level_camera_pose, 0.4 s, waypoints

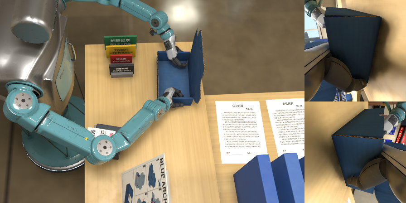R 218 1430 647, 72 69 -1, 3 -2 100, 3, tips 13 34 125, 20 52 125, 5 53 125. L 236 1428 862, 72 69 -5, 5 2 100, 30, tips 15 -24 125, 22 -69 125, 4 -70 126. Base. Camera 1453, 6 91 41, 100 -6 0
R555858412572569499503498600003t500500500i500500500m500500500 L559857466572569495505502600030t500500500i500500500m500500500 B500500500

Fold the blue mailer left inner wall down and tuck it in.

R554858412570571501501498600000t507538482i500480490m500490495 L554842466561580500497502600029t500499499i500501500
